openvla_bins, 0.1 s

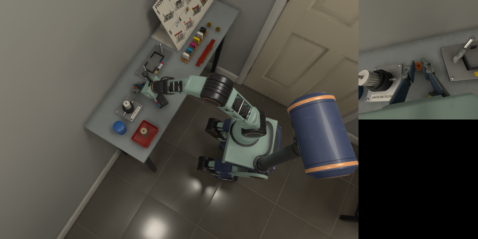R -233 -170 1339, -67 -8 74, 41 -86 29, 21. Base. Camera 1252, 0 -31 -95

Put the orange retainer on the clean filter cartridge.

128 123 114 128 128 128 28 128 128 128
